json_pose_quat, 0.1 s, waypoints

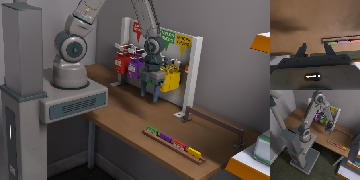R 311 -228 139, -1 0 -100, 0 -100 0, 62. Base. Camera -724 -1176 707, 66 66 -36, 73 -68 8
{"arm": {"position": [0.311, -0.228, 0.139], "rotation": [0.002, -1.000, -0.001, 0.003], "gripper": 0.062}, "base": [0.000, 0.000, 0.000]}

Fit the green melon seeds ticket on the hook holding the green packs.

{"arm": {"position": [0.271, -0.300, 0.095], "rotation": [0.000, -1.000, -0.001, 0.003]}, "base": [0.000, 0.000, 0.001]}
